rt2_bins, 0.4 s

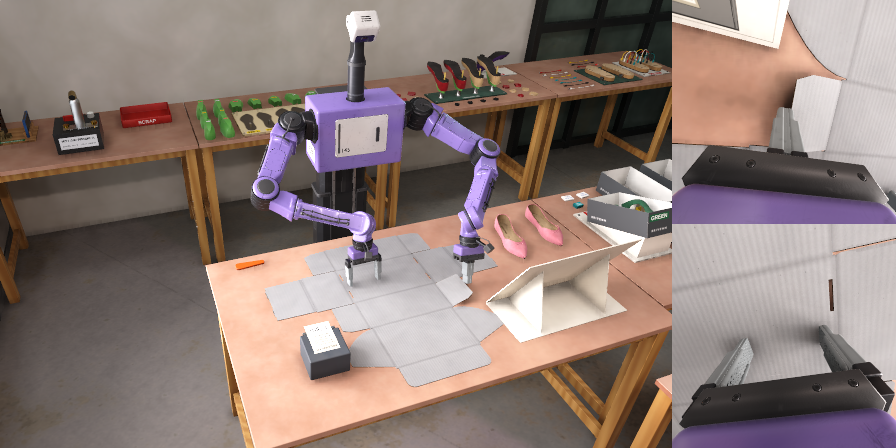R 467 -96 17, 17 1 -98, 6 -100 0, 94. L 593 233 36, 33 -9 -94, 6 -99 12, 0. Base. Camera 1868 -647 1255, -79 25 -56, 30 96 1

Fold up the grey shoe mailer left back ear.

0 128 128 128 128 128 128 0 130 97 151 110 127 129 254 128 128 128
